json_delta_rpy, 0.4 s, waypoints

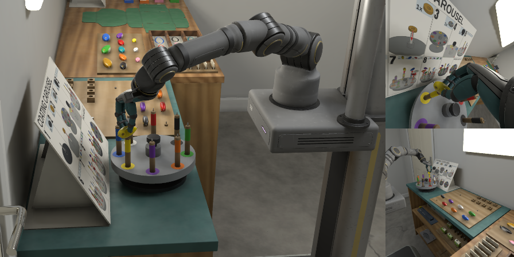R 563 254 170, 1 0 -100, 52 -86 1, 9, tips 11 28 104, 20 49 106, 5 50 105. Base. Camera 619 1561 785, -15 -89 -43, -99 14 5

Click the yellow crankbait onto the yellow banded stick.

{"arm": {"position": {"x": -1.0, "y": 0.4, "z": -15.1}, "rotation": {"roll": 0.0, "pitch": 0.3, "yaw": 0.0}, "grip": 0.00, "thumb": {"thumb_x": 3.8, "thumb_y": 21.5, "thumb_z": -8.8}, "index": {"index_x": -2.3, "index_y": -12.9, "index_z": -5.0}, "middle": {"middle_x": -0.2, "middle_y": -10.9, "middle_z": -4.9}}}
